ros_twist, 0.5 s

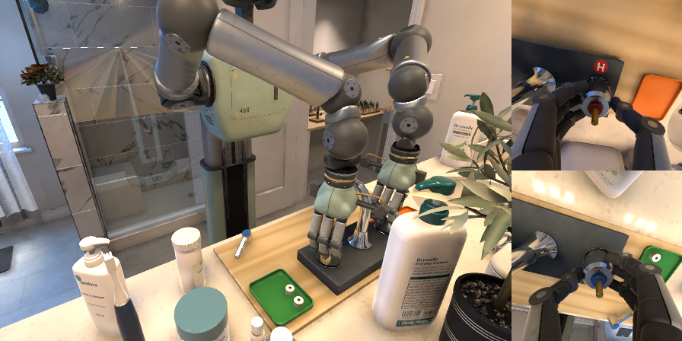R 558 -90 84, 1 -1 -100, 37 -93 2, 41, tips 0 -28 145, 23 21 146, 0 31 147, -23 22 145. L 559 113 85, -1 -1 -100, -11 99 -1, 41, tips 0 28 145, 23 -21 146, 0 -31 147, -23 -21 145. Base. Camera 863 -468 467, -77 48 -41, 53 85 -1

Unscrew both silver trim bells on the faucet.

right_twist: {linear: {x: -0.002, y: 0.000, z: 0.000}, angular: {x: -0.01, y: 0.00, z: 1.25}}
right_gripper: {position: 0.026}
right_thumb: {thumb_x: 0.000, thumb_y: 0.000, thumb_z: 0.000}
right_index: {index_x: 0.000, index_y: 0.000, index_z: 0.000}
right_middle: {middle_x: 0.000, middle_y: 0.000, middle_z: 0.000}
right_ring: {ring_x: 0.000, ring_y: 0.000, ring_z: 0.000}
left_twist: {linear: {x: -0.002, y: 0.000, z: 0.000}, angular: {x: 0.01, y: -0.01, z: 1.24}}
left_gripper: {position: 0.026}
left_thumb: {thumb_x: 0.000, thumb_y: 0.000, thumb_z: 0.000}
left_index: {index_x: 0.000, index_y: 0.000, index_z: 0.000}
left_middle: {middle_x: 0.000, middle_y: 0.000, middle_z: 0.000}
left_ring: {ring_x: 0.000, ring_y: 0.000, ring_z: 0.000}
cmd_vel: {linear: {x: 0.000, y: 0.000}, angular: {z: 0.000}}
